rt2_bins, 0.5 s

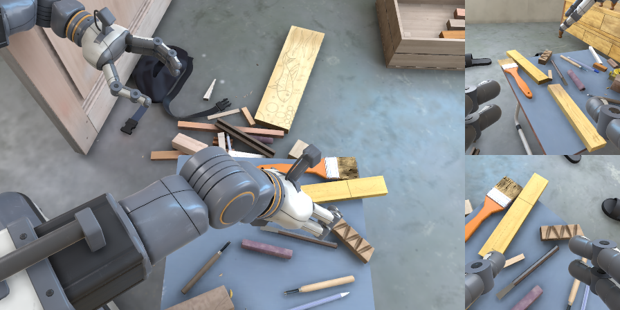R 641 -281 445, 56 -21 -80, -8 -98 21, 54, tips 0 -41 146, 12 30 147, -12 30 147. L 608 59 449, 27 -92 -28, -95 -29 6, 72, tips 0 46 146, 12 -43 147, -12 -43 147. Camera 410 -352 1015, 31 33 -89, 74 -68 0

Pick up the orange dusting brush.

0 169 166 95 115 108 92 187 128 134 128 128 127 128 128 127 128 135 124 133 166 114 70 97 128 131 128 128 124 128 128 124 128
